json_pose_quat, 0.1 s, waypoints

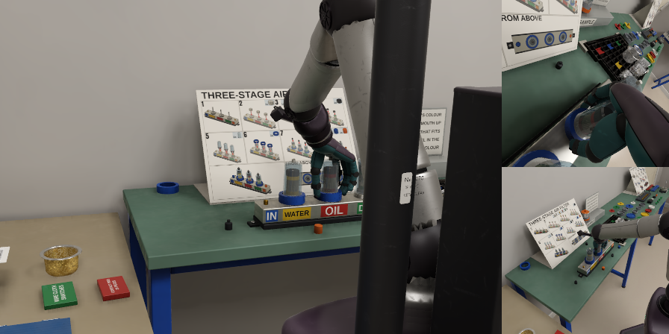R 527 -149 67, 1 1 -100, 28 -96 -1, 49, tips 16 14 124, 22 78 126, 4 79 125, -12 71 122, -28 73 110. Base. Camera -508 520 409, 88 -41 -23, -41 -91 2
{"arm": {"position": [0.527, -0.149, 0.067], "rotation": [0.006, -0.990, -0.139, -0.007], "gripper": 0.049, "thumb": [0.016, 0.014, 0.124], "index": [0.022, 0.078, 0.126], "middle": [0.004, 0.079, 0.125], "ring": [-0.012, 0.071, 0.122], "little": [-0.028, 0.073, 0.110]}, "base": [0.000, 0.000, 0.000]}

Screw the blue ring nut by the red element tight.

{"arm": {"position": [0.526, -0.150, 0.067], "rotation": [-0.001, -1.000, -0.003, 0.000], "gripper": 0.034, "thumb": [0.017, 0.053, 0.113], "index": [0.020, 0.054, 0.120], "middle": [0.005, 0.063, 0.122], "ring": [-0.012, 0.066, 0.121]}, "base": [0.001, -0.001, 0.000]}
